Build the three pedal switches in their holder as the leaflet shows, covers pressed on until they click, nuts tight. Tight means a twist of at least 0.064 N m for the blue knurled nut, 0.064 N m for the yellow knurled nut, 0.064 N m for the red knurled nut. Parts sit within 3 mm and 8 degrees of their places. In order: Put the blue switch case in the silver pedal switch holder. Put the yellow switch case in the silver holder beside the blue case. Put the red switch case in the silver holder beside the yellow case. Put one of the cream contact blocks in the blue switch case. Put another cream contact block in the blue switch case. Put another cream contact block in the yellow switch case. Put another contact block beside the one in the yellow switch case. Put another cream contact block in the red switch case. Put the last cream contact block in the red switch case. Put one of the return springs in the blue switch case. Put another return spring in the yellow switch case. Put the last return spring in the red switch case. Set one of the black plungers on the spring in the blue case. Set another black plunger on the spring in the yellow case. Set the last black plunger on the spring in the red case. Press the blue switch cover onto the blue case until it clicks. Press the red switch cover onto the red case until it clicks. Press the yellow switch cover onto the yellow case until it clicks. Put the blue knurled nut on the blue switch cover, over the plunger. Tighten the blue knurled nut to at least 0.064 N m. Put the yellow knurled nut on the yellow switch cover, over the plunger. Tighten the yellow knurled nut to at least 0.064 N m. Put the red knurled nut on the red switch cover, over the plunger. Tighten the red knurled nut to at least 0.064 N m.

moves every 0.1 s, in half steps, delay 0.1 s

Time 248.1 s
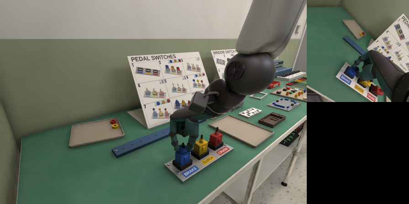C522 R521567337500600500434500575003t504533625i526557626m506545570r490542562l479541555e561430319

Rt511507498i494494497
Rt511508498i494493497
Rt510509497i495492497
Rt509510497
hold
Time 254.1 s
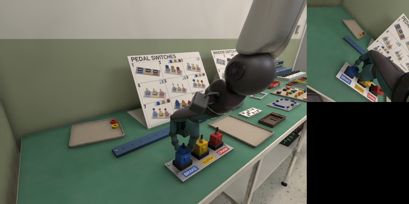C522 R521567336500600500434500575006t506531625i523559626m506545570r490542562l479541555e561430319

Rt510509497i495492497
Rt509510497
Rt507511497
Rt503499500i499502500
Rt502496500i499505500
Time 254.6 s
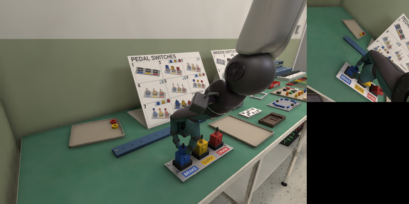C522 R521567337500600500434500575010t516529625i516561626m506545570r490542562l479541555e561430319

Rt500496499
Rt495498499i504502499
Rt488502500i510499500
Rt485506500i514495500
Rt488508500i511493500
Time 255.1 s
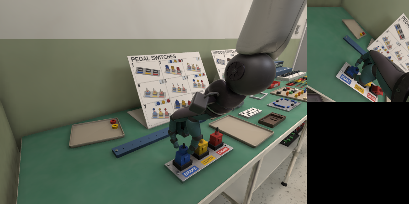C522 R521567336500600500434500575014t509526624i522565626m506545570r490542562l479541555e561430319

Rt496508499i505492499
Rt504510499i498490498
Rt508510499i494489497
Rt509506500i495493498
Ri495494498
